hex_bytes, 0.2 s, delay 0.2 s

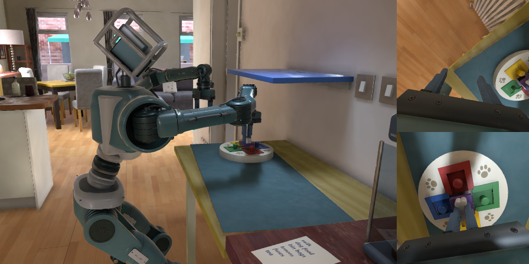R 214 375 1370, 0 100 0, -95 0 -32, 12. L 26 299 1561, 0 100 0, 74 0 -67, 70. Base. Camera 459, 0 24 97, 100 0 0

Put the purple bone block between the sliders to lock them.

80080080F8057F3800EE68008008008008008005D7800800800
